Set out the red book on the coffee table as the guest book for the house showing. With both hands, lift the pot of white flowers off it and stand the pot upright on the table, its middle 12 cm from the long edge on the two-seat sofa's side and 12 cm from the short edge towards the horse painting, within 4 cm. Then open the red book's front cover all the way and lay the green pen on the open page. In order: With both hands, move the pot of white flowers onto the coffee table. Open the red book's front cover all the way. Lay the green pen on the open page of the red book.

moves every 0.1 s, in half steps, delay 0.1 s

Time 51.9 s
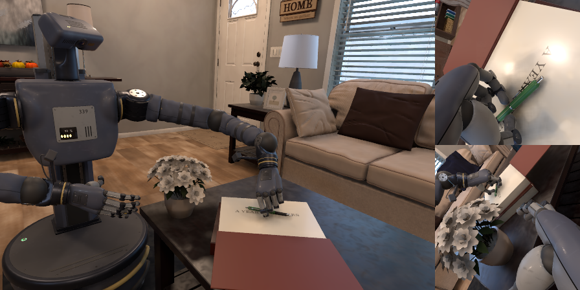C516 R432588436554517583582513444096t515464606i521629608m504630608r487631604l469624584e330546366 L543603433528596491531500595013t517474607i518435607m507456567r491459560l479460554e503553528

Li499498500m500500505r499500502l500500503
L500500500t500499499i500501500r500501505l500500503
L499488499t500497499i500504500m500500501r500501503
L497472500t500495499i501505499m500500497r500500498l500500498
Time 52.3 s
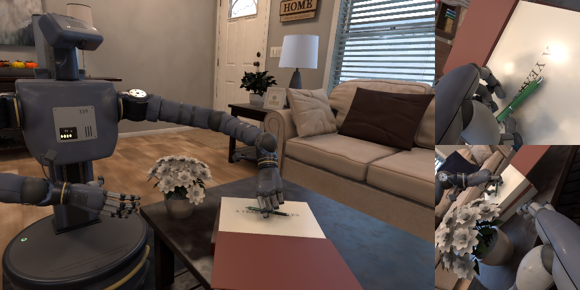C516 R432588436554517583582513444096t515464606i521629608m504630608r487631604l469624584e330546366 L543603433528596491531500595016t517474607i517429607m507456573r490459563l478461558e503553528

L497454503t501495499r500500497l501500497e504474504
L493442507t500502500i500501500m500500502r500500502l501500501
L487428509t500505501i500498501r500500502l500501502
L481420512r500500502l500500502
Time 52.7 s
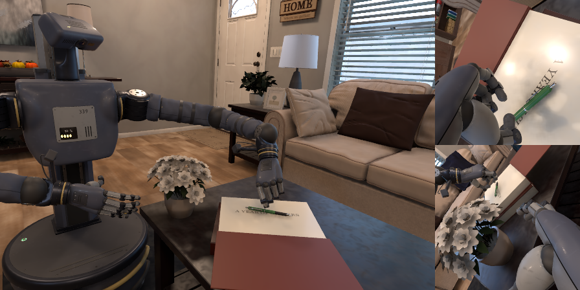C516 R432588436554517583582513444096t515464606i521629608m504630608r487631604l469624584e330546366 L543594433528596491531500595010t518470605i518434607m507456572r490460563l479461557e503550529

L482416513r500500501l500500501
L482422513
L485436511
L488456508
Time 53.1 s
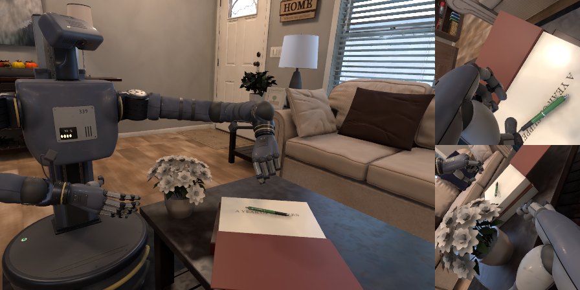C516 R432588436554517583582513444096t515464606i521629608m504630608r487631604l469624584e330546366 L538575436528595491531500595016t518474606i518432607m507456574r490460566l479461559e503544533

L493478504
hold
L500502500
hold
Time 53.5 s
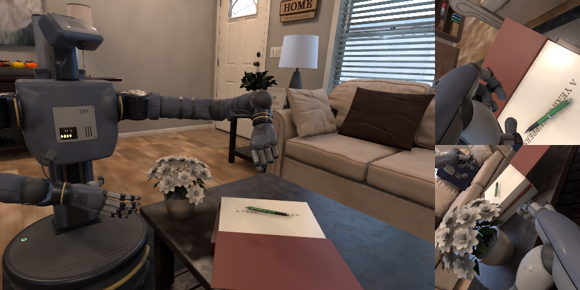C516 R432588436554517583582513444096t515464606i521629608m504630608r487631604l469624584e330546366 L537570437528596491531500595016t518474606i518432607m507456574r490460566l479461559e503543533

hold
hold
hold
hold
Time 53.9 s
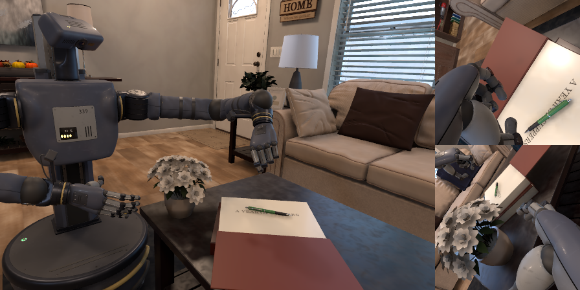C516 R432588436554517583582513444096t515464606i521629608m504630608r487631604l469624584e330546366 L537570437528596491531500595016t518474606i518432607m507456574r490460566l479461559e503543533

hold
hold
hold
hold
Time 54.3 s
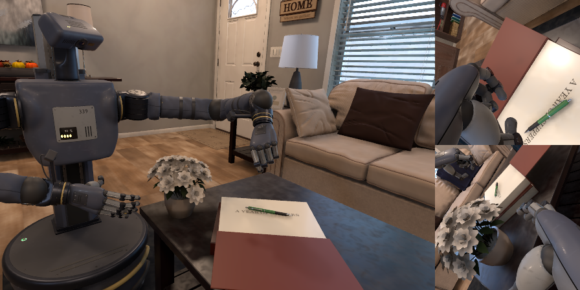C516 R432588436554517583582513444096t515464606i521629608m504630608r487631604l469624584e330546366 L537570437528596491531500595016t518474606i518432607m507456574r490460566l479461559e503543533

done
